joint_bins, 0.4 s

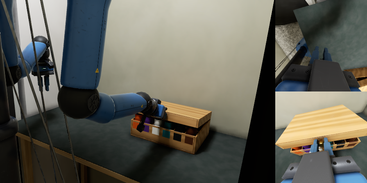R joints 1 -18 99 2 -21 -2, 502 -217 151, 87 0 -50, 0 -100 -1, 21. L joints 29 -5 117 0 -112 38, 354 366 203, 0 0 -100, 92 -39 0, 18. Torso joints 844. Base. Camera -393 -601 527, 84 48 -27, 50 -86 4

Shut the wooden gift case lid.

128 128 126 126 128 129 36 128 128 128 128 128 128 49 128 128 128 128
